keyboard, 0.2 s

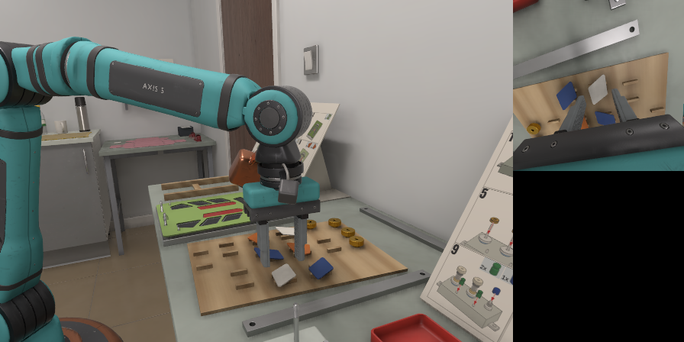R 31 261 493, 0 100 0, -96 0 -27, 48. Camera 310, -1 24 97, 100 4 0

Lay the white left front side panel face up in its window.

> f10 s1
